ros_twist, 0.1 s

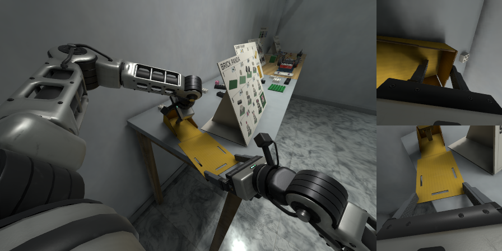R 374 125 18, 30 77 -56, 93 -36 0, 110. L 479 414 35, 22 58 -78, 27 74 62, 53. Base. Head 38 36. Camera 107 53 345, 64 50 -58, 61 -79 0

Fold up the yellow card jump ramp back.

right_twist: {linear: {x: 0.000, y: 0.000, z: 0.000}, angular: {x: 0.00, y: 0.00, z: 0.00}}
right_gripper: {position: 0.110}
left_twist: {linear: {x: 0.003, y: -0.012, z: 0.057}, angular: {x: -0.79, y: 0.28, z: -0.03}}
left_gripper: {position: 0.066}
cmd_vel: {linear: {x: 0.000, y: 0.000}, angular: {z: 0.00}}
head: {pan: 0.00, tilt: 0.00}
